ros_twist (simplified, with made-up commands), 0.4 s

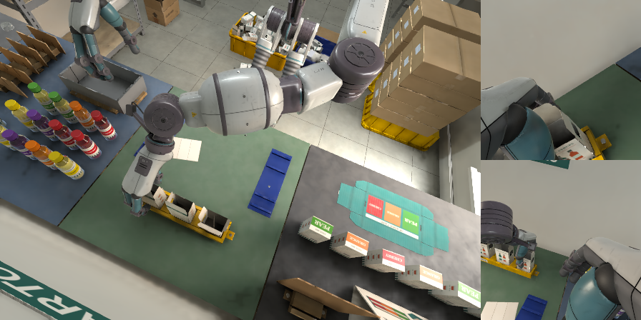R 722 -283 278, 0 34 -94, 100 2 1, 96, tips 21 -1 154, 30 116 155, 6 116 154. L 949 -93 81, 3 0 -100, -100 -4 -3, 58, tips 21 -19 153, 30 -97 155, 6 -98 155. Base. Camera 1068 157 711, -46 -9 -88, -41 91 12

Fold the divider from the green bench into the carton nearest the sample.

right_twist: {linear: {x: 0.013, y: 0.064, z: -0.065}, angular: {x: 0.14, y: 0.02, z: 0.12}}
right_gripper: {position: 0.096}
right_thumb: {thumb_x: 0.000, thumb_y: 0.000, thumb_z: 0.000}
right_index: {index_x: 0.000, index_y: 0.000, index_z: 0.000}
right_middle: {middle_x: 0.000, middle_y: 0.000, middle_z: 0.000}
left_twist: {linear: {x: -0.003, y: 0.000, z: 0.158}, angular: {x: 0.00, y: 0.00, z: 0.00}}
left_gripper: {position: 0.058}
left_thumb: {thumb_x: 0.000, thumb_y: 0.000, thumb_z: 0.000}
left_index: {index_x: 0.000, index_y: 0.000, index_z: 0.000}
left_middle: {middle_x: 0.000, middle_y: 0.000, middle_z: 0.000}
cmd_vel: {linear: {x: 0.000, y: 0.000}, angular: {z: 0.000}}
